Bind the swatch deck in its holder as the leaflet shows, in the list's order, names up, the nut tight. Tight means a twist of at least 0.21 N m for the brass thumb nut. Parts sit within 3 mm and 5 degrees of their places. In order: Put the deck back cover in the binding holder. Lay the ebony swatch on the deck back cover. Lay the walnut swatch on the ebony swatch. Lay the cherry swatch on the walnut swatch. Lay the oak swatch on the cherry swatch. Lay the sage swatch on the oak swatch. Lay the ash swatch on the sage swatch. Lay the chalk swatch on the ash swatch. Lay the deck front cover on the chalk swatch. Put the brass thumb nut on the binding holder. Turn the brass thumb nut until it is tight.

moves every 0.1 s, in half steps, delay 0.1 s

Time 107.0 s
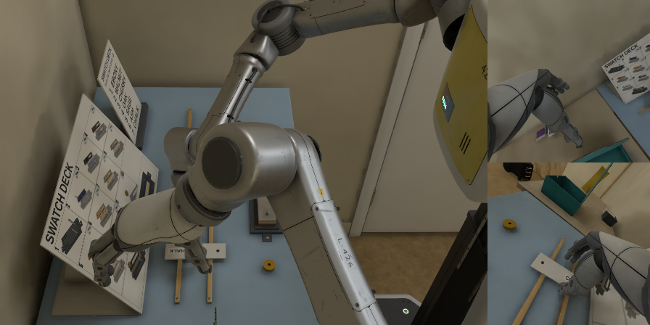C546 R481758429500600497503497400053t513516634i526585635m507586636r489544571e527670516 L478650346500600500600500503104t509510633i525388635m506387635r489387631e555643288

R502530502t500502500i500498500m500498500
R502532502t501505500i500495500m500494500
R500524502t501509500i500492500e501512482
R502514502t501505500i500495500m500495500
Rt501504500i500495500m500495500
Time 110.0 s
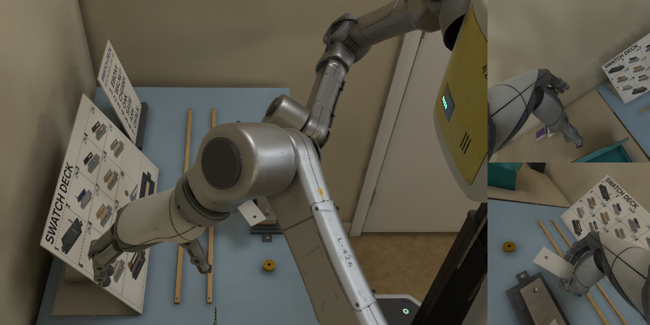C546 R510747455497600498410497457038t514524634i526578635m507578635r489547560e579698544 L478650346500600500600500503104t509510633i525388635m506387635r489387631e555644288

R559500551502556500500t500510498
R553508546502550500500t500510498
R541520536502542500500t500510498
R526522522504528499500t500510498
Rt500510498
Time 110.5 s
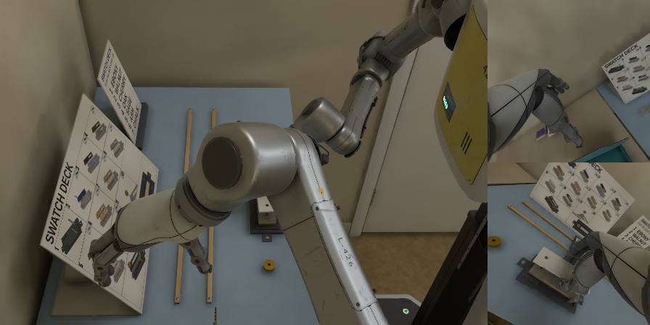C546 R522750465497600499400497496038t514524634i526578635m507578635r489547560e599707539 L479650346500600500600500503104t509510633i525388635m506387635r489387631e555644288

Rt500510498
Rt500510498
Rt500510498
Rt500510498
Rt500510498
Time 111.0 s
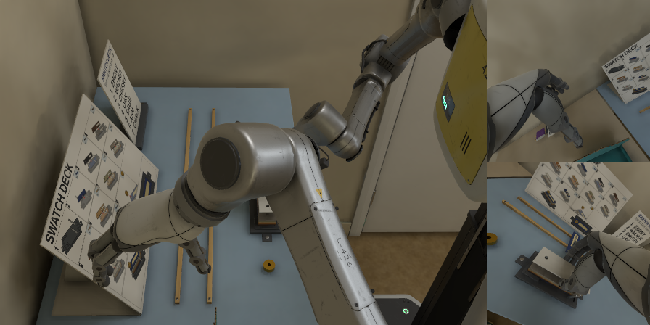C546 R522750465497600500400497497038t514524634i526578635m507578635r489547560e599707539 L478650346500600500600500503104t509510633i525388635m506387635r489387631e555644288

Rt500510498
Rt500510498
Rt500510498
Rt500510498
R502500502t500510498
Rt500510498
Rt500510498
Rt500510498
Rt500510498
R500500500t500511498
R500506500t500511498
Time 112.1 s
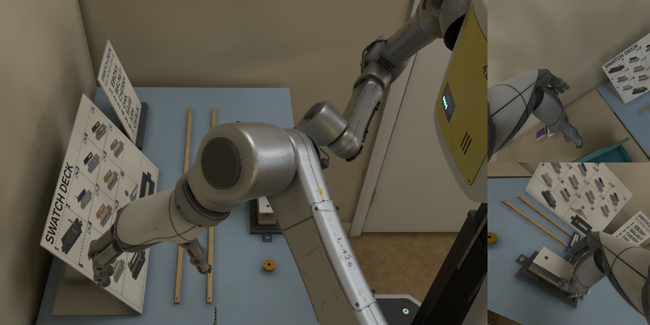C546 R522751465497600500400497497038t514524634i526578635m507578635r489547560e599707539 L478650346500600500600500503104t509510633i525388635m506387635r489387631e555644288

R502510502498500500500t500510498
R502510502t500510498
R503506504t500510498
R502504502t500511498e494498503
R500504502500502500500t500511498e494498501
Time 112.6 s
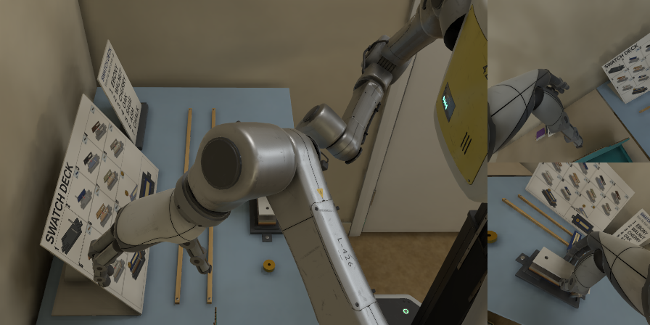C546 R522753465497600499400497497038t514524634i526578635m507578635r489547560e599707539 L478650346500600500600500503104t509510633i525388635m506387635r489387631e555644288

R500502502500504500500t500510498
R502502500t500510498
R502502498t500511498
R502504498500498500500t500511498
R504504501t500511498
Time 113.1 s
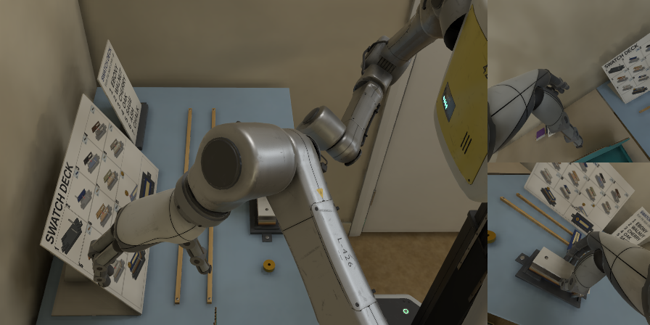C546 R522754465497600499400497499038t514524634i526578635m507578635r489547560e599708538 L478650346500600500600500503104t509510633i525388635m506387635r489387631e555644288

R505506503t500510498
R502506502t500510498
R498508502t500510498
R500510502t500511498
R502512500t501511498
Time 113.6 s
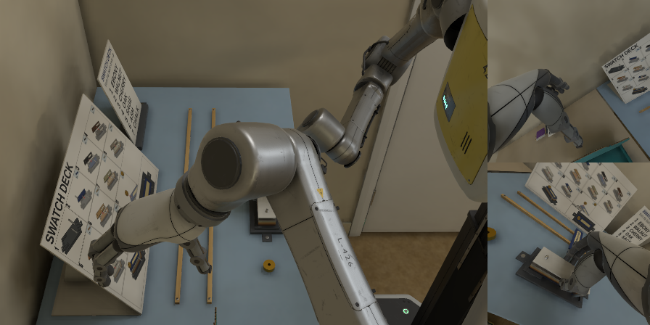C546 R522756465498600499400498498038t514524634i526577635m507578635r489547560e600708538 L478650346500600500600500503104t509510633i525388635m506387635r489387631e555644288

R502508500t501511498
R502502502t501511498
Rt501511498
Rt501511498
Rt500508499i499496500m499497500
Rt500503500i500499500m500499500
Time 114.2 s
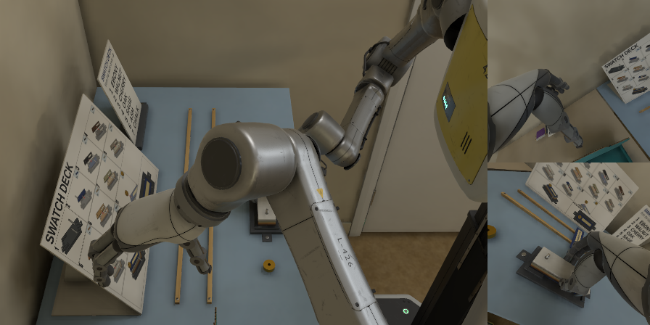C546 R522758465497600499400497498038t514524634i526578635m507578635r489547560e600708538 L478650346500600500600500503104t509510633i525388635m506387635r489387631e555644288

Rt500499500i500501500m500500499
Rm500500499
Rt500499500i500501500m500501500
Rt500499500i500501500m500501500
Rt500497500i500503500m500504500
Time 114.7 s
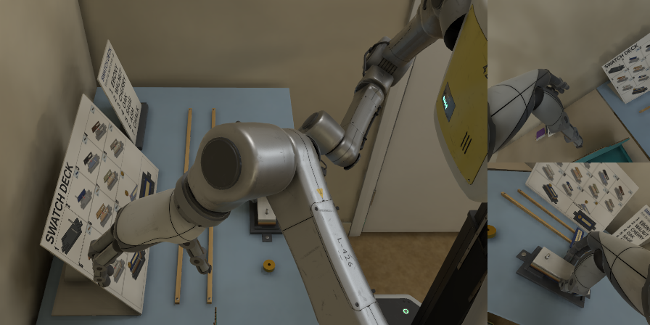C546 R522758465497600499400497498041t514522634i526579635m507579635r489547560e600708538 L478650346500600500600500503104t509510633i525388635m506387635r489387631e555644288

Rt499494500i500506500m500506500r500499503
Rr500497507
Rr500497507
R502496500t500499500r500498507
R500476500500496500500
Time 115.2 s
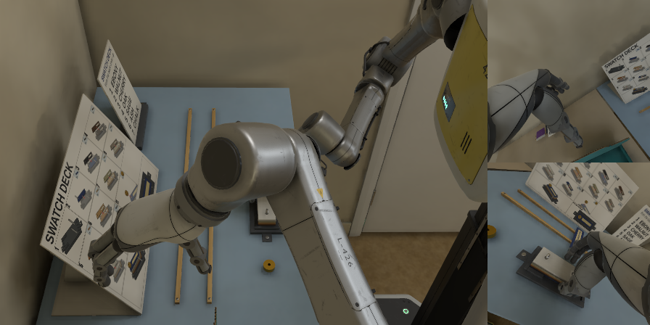C546 R522757465497600499400497498053t513516634i526585635m507585635r489544568e600708538 L478650346500600500600500503104t509510633i525388635m506387635r489387631e555644288

R496450501500490500500r500500503
R482446503500474500500e452462539
R466460504500456500500r500500501e435442556
R452478504500446500500e425430558
R448490503500444500500e423426550
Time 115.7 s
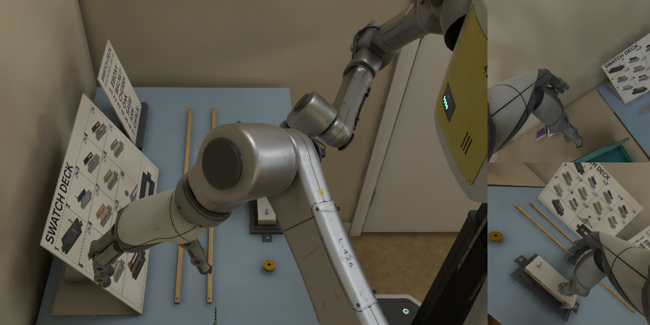C546 R515748465497600500405497470053t513516634i526585635m507585635r489544571e588697548 L478650346500600500600500503104t509510633i525388635m506387635r489387631e555644288

R446498503498444500500
R444502504498444498500
R444504506498444498500
R444506506498444500500
R444506504498444500500
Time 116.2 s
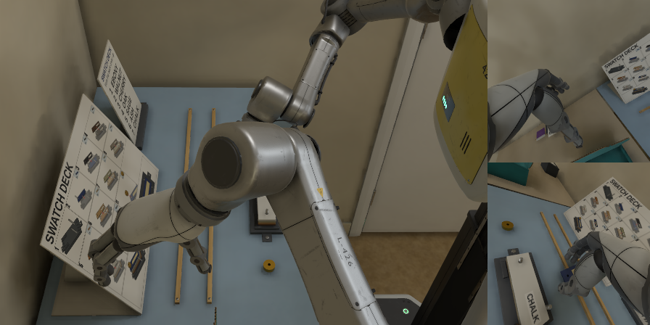C546 R500749466498600499432498427053t513516634i526585635m507585635r489544571e567677556 L478650346500600500600500503104t509510633i525388635m506387635r489387631e555644288

R444504504498444500500
R448504503498448498500
R452504506500454498500
R453504508500458500500e410418447
R453508508500458502500e436468444
